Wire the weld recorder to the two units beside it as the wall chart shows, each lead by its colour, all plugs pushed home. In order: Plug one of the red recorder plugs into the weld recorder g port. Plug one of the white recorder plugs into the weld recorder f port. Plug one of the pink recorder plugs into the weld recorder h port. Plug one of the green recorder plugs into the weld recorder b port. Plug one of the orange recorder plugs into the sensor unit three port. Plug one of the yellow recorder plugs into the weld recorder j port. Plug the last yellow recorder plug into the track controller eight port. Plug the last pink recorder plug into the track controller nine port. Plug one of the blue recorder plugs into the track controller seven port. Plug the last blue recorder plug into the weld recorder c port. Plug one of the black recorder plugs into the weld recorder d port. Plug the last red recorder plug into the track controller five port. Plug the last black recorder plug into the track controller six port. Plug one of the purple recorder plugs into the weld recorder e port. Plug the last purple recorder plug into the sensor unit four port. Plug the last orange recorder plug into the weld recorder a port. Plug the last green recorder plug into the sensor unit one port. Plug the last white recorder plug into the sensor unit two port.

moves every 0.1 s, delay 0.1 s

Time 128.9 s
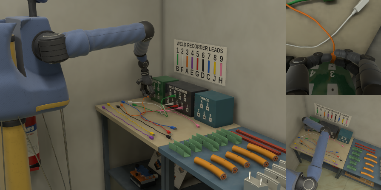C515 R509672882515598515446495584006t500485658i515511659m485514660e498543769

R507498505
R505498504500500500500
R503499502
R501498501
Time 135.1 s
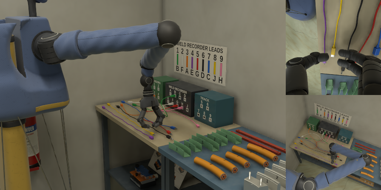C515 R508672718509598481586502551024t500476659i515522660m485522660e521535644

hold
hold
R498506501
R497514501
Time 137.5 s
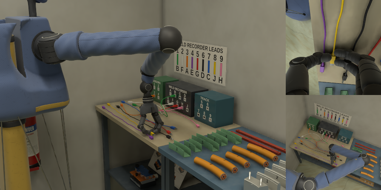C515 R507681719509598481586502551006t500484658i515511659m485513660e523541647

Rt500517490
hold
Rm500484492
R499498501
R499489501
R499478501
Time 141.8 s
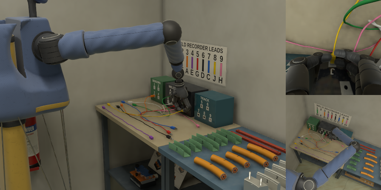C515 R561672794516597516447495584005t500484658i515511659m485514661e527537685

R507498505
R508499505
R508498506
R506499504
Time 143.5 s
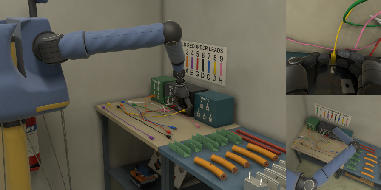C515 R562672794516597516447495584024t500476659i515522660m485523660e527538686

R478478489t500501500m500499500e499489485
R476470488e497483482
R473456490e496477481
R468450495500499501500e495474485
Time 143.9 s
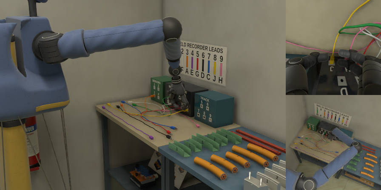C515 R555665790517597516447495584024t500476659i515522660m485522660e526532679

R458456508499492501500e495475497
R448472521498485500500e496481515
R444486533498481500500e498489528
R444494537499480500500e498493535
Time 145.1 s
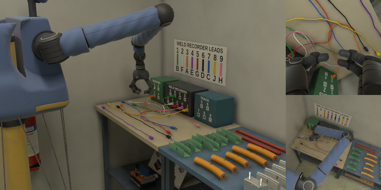C515 R493649823505598521405498532023t500477659i515522660m485522660e519517713

R446511536500480499500e486510549
R446513536500480500500e484510549
R445514536500480500500e482511549
R445515537501480499500e479513550
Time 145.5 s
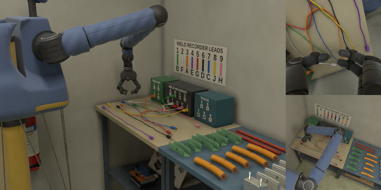C515 R471654839500598520400500503023t500477659i515522660m485522660e513520735

R447515536501480499500e477514549
R446516536501481499500e475514548
R452518532501483499500e476516543
R459522527501486499500e478518537
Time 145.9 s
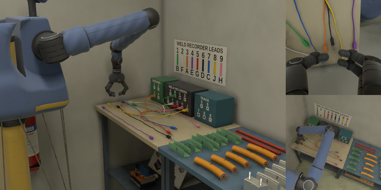C515 R449661854496598520403501475023t500477659i515522660m485522660e503525756

R473522518501492500500e486520525
R484520509e493518514
R494512503
hold
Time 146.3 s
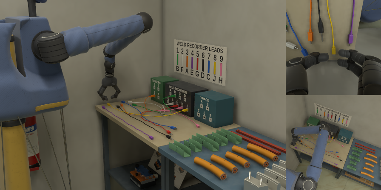C515 R436671863494598519408502462023t500477659i515522660m485522660e496531769

hold
hold
hold
hold
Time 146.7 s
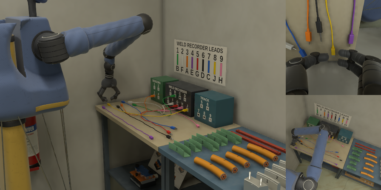C515 R436672863494598520407502462023t500477659i515522660m485522660e496532769

hold
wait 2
R499501499500496500500
R499503500500492500500
R501506500500487500500
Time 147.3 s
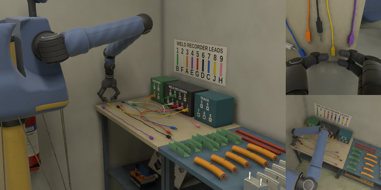C515 R436673862493598519409502459023t500477659i515522660m485522660e496532769

R501508500500482500500
R502508500500481500500
R501507501501483500500
R500507500500489499500
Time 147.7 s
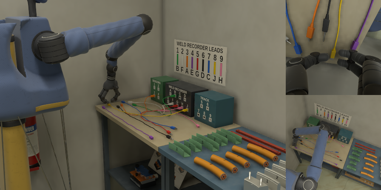C515 R437676862488598517422501438023t500477659i515522660m485522660e496533769

R500509500500494499500
R499511500500498500500e498507504
R499511500t500504500i500496500m500496500
Rt500505500i500495500m500495500
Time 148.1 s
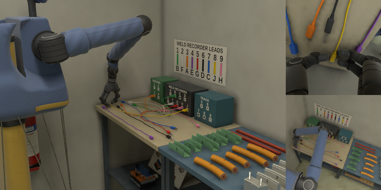C515 R437680862487598516427502432023t500477659i515522660m485522660e495534771

R499501500i500495500
Rt500503500i500495500m500495500
Rt500503500i500495500m500495500
Rt500503500i500495500m500495500
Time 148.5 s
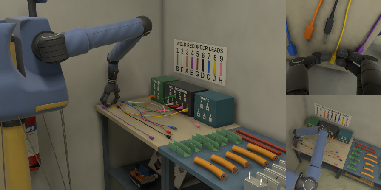C515 R437681862487598516427502432012t500482659i515516660m485516660e495535771

Rt500504500i500495500m500495500
Rt500499500i500495500m500501500
Rt500502498i500497499m500498499
Rt500510494i500492495m500492496
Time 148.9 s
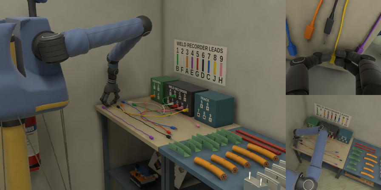C515 R437681862487598516427502432008t500483659i515512661m485514660e495535771

Rt500516490i500488492m500487493
Rt500517490i500487492m500485492
hold
hold
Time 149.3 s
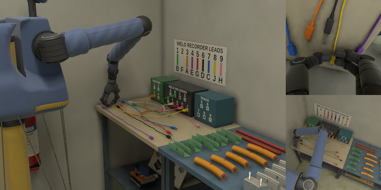C515 R437681862487598516427502432006t500484658i515511660m485513660e495535771

Rt500517489
R498494500i500487492
R499483500
R506471494500502500500
R517464484500507500500
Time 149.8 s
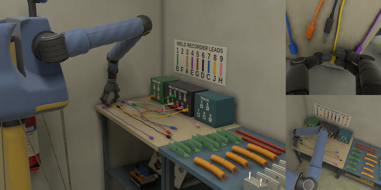C515 R437679862487598516427502432005t500485659i515511660m485514660e495533770

R529464473499512500500e522476463
R539466465499516501500e526475453
R544470460499518501500
R546471458499519501500
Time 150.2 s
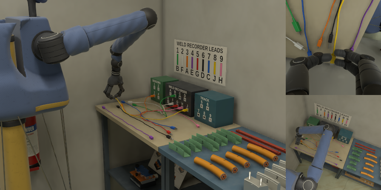C515 R448664852490598518417502444005t500485659i515511660m485514660e503523756

R547472458499519501500e525484441
R547476457499519501500e521485442
R548480457499519501500e518489443
R549484456499519501500e517493441
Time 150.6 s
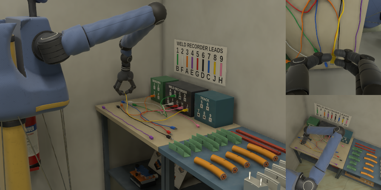C515 R468653835493598521405500469005t500485659i515511660m485514660e513515731

R549489455499519500500e515497442
R549493455499519500500e513501443
R550497454499520501500e511504443
R550499455499519501500e509506444
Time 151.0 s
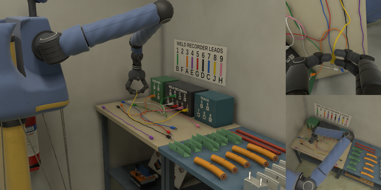C515 R489648815498598522400499496005t500485659i515511660m485514660e520513705

R550501455499519500500e507507445
R551501454500519500500e504508446
R551501455500519500500e502507448
R550501455500519500500e500508451
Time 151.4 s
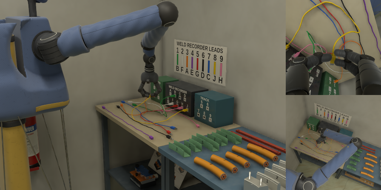C515 R511649796502598522403497524005t500485659i515511660m485514660e523515682

R548502455499519500500e499510454
R548503455500519500500e500525450
R550508455500519500500e500531452
R549515455500519500500e498526460
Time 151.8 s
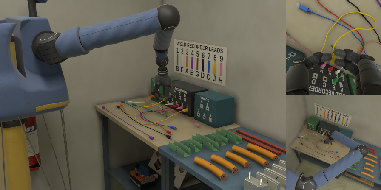C515 R532650777507598521413496549005t500485659i515511660m485514660e522520660

R548520457500519500500e497520469
R545523459500519500500e497519473
R544525463500519499500e499529477
R542526469500518499500e500535481
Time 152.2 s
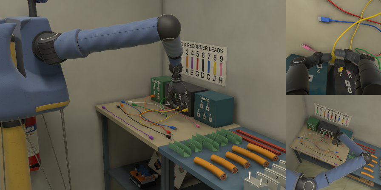C515 R553658759511598519430494571005t500485659i515511660m485514660e521529646

R538523481500513499500
R533518496500506499500
R528513507
R522510512
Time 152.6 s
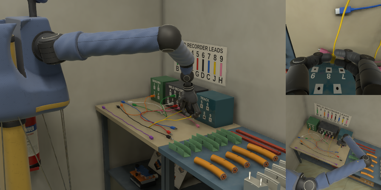C515 R569668750514598517444494583005t500485659i515511660m485514660e522540642

R515506510
hold
hold
hold
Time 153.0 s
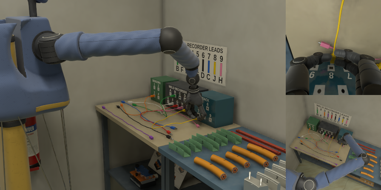C515 R577672753515598516444495583005t500485659i515511660m485514660e523542648

hold
hold
R499498502
hold
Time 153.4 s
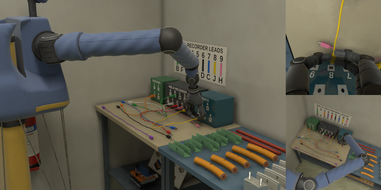C515 R576672753515597517444495583005t500485659i515511660m485514660e523542648

hold
hold
R503498503500502500500
R507499505500504500500
R508500506
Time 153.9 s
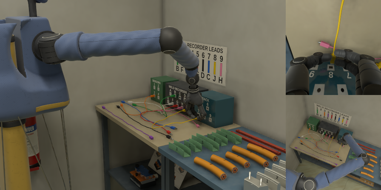C515 R577672754515597516445495583005t500485659i515511660m485514660e524542648

R506500504500502499500
R506498504e502500509
R505498504
R504499503500500500500
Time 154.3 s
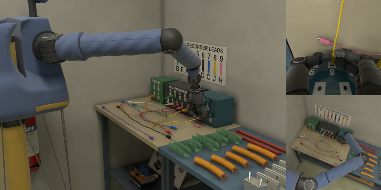C515 R580672755516597516448495585005t500485659i515511660m485514660e524542651

R502499502
hold
hold
hold
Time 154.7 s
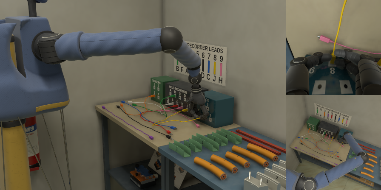C515 R581672756516597516448495585005t500485659i515511660m485514660e524542652

R504499503
R507499505
R509499506
R509499506
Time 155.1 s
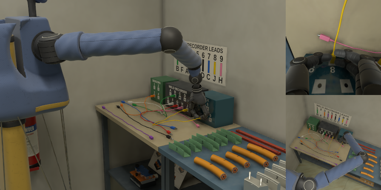C515 R583672757516597516448495585005t500485659i515511660m485514660e525542653

R508499505
R507499505
R505499504
R503499503
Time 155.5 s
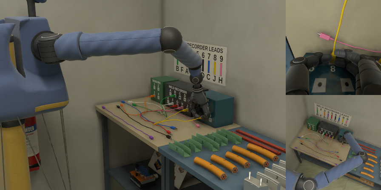C515 R583672757516597516448495585005t500485658i515511660m485514660e525543654

hold
hold
R506499505
R509499506
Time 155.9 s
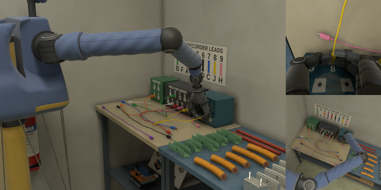C515 R583672757516597516448495585005t500485658i515511660m485514660e525543654

R509499507
hold
R504500504
R502500502
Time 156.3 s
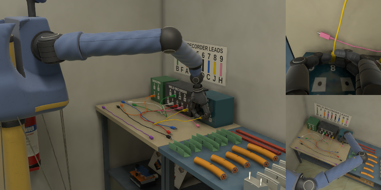C515 R584672757516597516448495585006t500485658i515511660m485514660e525543655

R501500502
hold
hold
R499500502t500515491i500489493m500486494
R498500501t500506495i500497496m500495497
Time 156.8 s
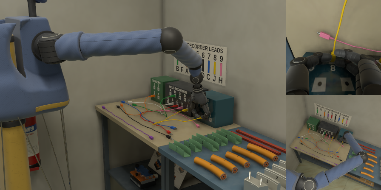C515 R584672757517597516448495585006t500485658i515511660m485514660e525543654

R498500500t500496499i500507499m500505500
Rt500492500i500511500m500508500
R497499500t500491501i500512501m500510501
R496497499i500507501m500509501
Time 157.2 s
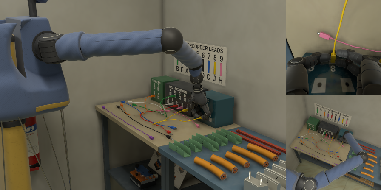C515 R584672757516597516448495585016t500479658i515518659m485518659e525543654

R489493496t500498500i500502500m500506501
R481488491m500500501e497495488
R474481486t500501500m500498500e494491478
R470476484500501500500e493490476
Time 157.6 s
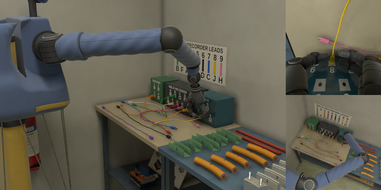C515 R579669754517597516448495585025t500476658i515523660m485524660e524542650

R472477482500507502500e493492478
R479481484500515504500t500498500i500502500m500501500
R486487487500522505500
R492491492500526506500
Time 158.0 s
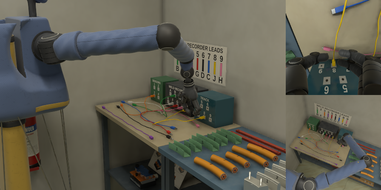C515 R568661747516598514461493592025t500475658i515523660m485523660e521537640

R494494493500528506500m500501500
R495494492501528505500e500502499
R495494491502528505500e499502496
R495494491502528505500e499504495
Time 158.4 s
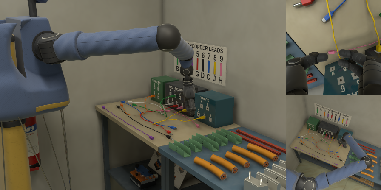C515 R567659744514598510501490599028t500474658i515524660m485524660e520538638

R496495492503528504500e499507495
R497497493503528504500e499508495
R498498495504528504500e498507492
R500499496504528503500
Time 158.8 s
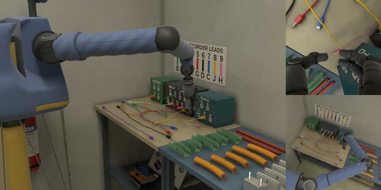C515 R565658740512599510540486590028t500474658i515524660m485524660e519539635

R502500497504528502500
R503501499504527502500
R504503500505527501500
R506504502505528501500e500509498
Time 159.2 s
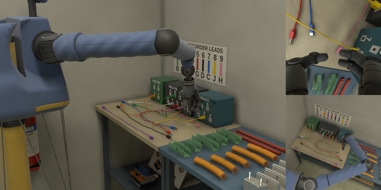C515 R567659739513599511573483566028t500474658i515524660m485524660e519543633

R507505502505528500500e501509501
R507506504505527500500e501509501
R506507503504524499500e501509501
R506508503503519499500e502510504
